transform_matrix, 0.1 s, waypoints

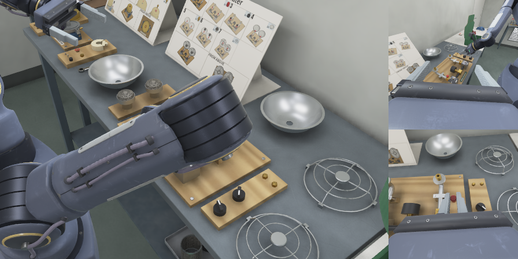R 500 -138 102, 76 2 -65, 4 -100 1, 15. L 367 237 296, 48 -84 -26, -87 -48 -7, 110. Base. Camera 39 -691 765, 44 62 -65, 81 -58 -1
right matrix: 0.654 0.036 0.755 0.500 0.033 -0.999 0.019 -0.138 0.756 0.012 -0.655 0.102; gripper: 0.015
left matrix: 0.069 -0.873 0.483 0.367 -0.257 -0.483 -0.837 0.237 0.964 -0.066 -0.258 0.296; gripper: 0.110
base: 0.000 0.000 0.000

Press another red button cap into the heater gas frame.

right matrix: 0.646 0.146 0.750 0.479 0.102 -0.989 0.105 -0.093 0.757 0.008 -0.654 0.093; gripper: 0.000
left matrix: 0.069 -0.873 0.483 0.367 -0.258 -0.483 -0.837 0.236 0.964 -0.067 -0.258 0.296
base: 0.001 0.000 -0.001
